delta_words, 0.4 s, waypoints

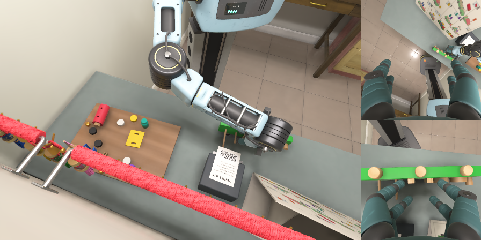R 270 618 288, 17 92 36, 96 -7 -29, 62, tips 18 -39 131, 19 40 131, -19 26 129, -19 -25 129. L 523 202 285, 0 100 0, -97 0 -24, 112, tips 19 66 131, 19 -66 131, -19 -66 131, -19 66 131. Base. Camera 1463, 2 86 51, 100 -3 0

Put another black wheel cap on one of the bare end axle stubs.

R left 32 up 68 near 5 tipaway 1 cw 24 tipleft 9 close 22t500512500i500489500m500501502r500499502 L right 0 tipaway 0 B500500500
